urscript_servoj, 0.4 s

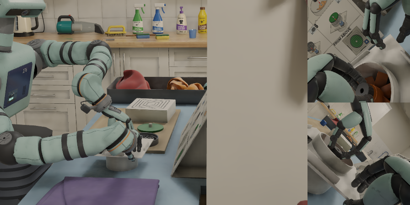R joints 56 50 -21 66 149 -96 -46, 595 -224 873, 4 50 -87, 7 86 50, 22, tips 13 22 105, 18 56 105, 3 57 105. L joints 114 8 -86 72 97 -105 137, 533 -147 884, 0 1 -100, -97 -23 0, 17, tips 14 -25 104, 17 -55 105, 3 -55 104. Torso joints 161. Base. Camera 953 -1605 1400, -20 95 -25, 98 20 -2
servoj([0.9834, 0.8739, -0.3642, 1.1569, 2.5969, -1.6749, -0.8029]) # right
rq_move(186) # right
set_thumb([0.013, 0.022, 0.105]) # right
set_index([0.018, 0.056, 0.105]) # right
set_middle([0.003, 0.057, 0.105]) # right
servoj([1.9846, 0.1388, -1.5034, 1.2616, 1.6892, -1.8281, 2.3929]) # left
rq_move(200) # left
set_thumb([0.014, -0.025, 0.104]) # left
set_index([0.017, -0.055, 0.105]) # left
set_middle([0.003, -0.055, 0.104]) # left
set_torso([0.161])
set_base([0.000, 0.000, 0.0000])

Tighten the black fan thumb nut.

servoj([0.9822, 0.8773, -0.3625, 1.1620, 2.5986, -1.6745, -0.8008]) # right
set_thumb([0.013, 0.023, 0.104]) # right
servoj([1.7959, 0.3766, -1.3405, 1.4850, 1.4157, -1.2801, 1.3026]) # left
rq_move(248) # left
set_thumb([0.016, -0.050, 0.094]) # left
set_index([0.017, -0.037, 0.099]) # left
set_middle([0.004, -0.047, 0.102]) # left
set_base([0.000, 0.000, 0.0002])
